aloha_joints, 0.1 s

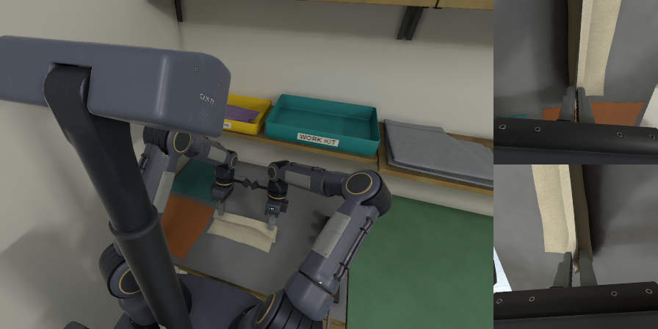R joints 10 55 41 91 -45 77 -39, 438 -81 51, -28 0 -96, 96 -1 -28, 10. L joints -28 47 -23 93 0 63 -79, 439 120 52, -28 0 -96, -96 0 28, 3. Torso joints 414. Base. Camera -167 -180 819, 74 24 -62, 32 -95 1
[-0.484, 0.822, -0.410, 1.615, 0.006, 1.095, -1.383, 0.02, 0.178, 0.961, 0.709, 1.583, -0.779, 1.340, -0.689, 0.09, 0.414, 0.000, 0.000, 0.000]

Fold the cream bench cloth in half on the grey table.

[-0.444, 0.911, -0.409, 1.498, 0.038, 1.194, -1.415, 0.05, 0.166, 1.044, 0.691, 1.460, -0.752, 1.424, -0.749, 0.04, 0.414, 0.000, 0.000, 0.000]
